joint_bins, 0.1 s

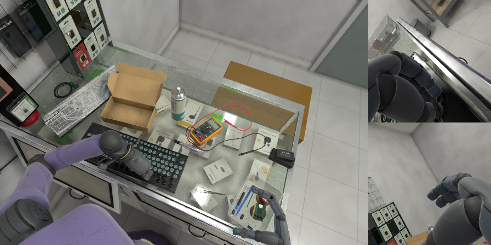R joints 40 19 -6 121 -93 60 -134, 445 -89 328, -24 96 -12, 89 27 37, 83, tips 17 -11 104, 26 92 107, 7 92 107. L joints 16 49 -10 131 75 -84 -36, 369 243 34, 12 5 -99, -22 97 2, 7, tips 17 -29 106, 26 -52 106, 7 -52 106. Torso joints 342. Camera 277 -20 855, 38 32 -87, 70 -72 4

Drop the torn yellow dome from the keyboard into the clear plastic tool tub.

128 128 128 128 128 128 128 255 128 128 128 128 128 128 128 128 128 127 129 129 128 128 129 127 21 128 128 128 128 128 128 128 128 128 128
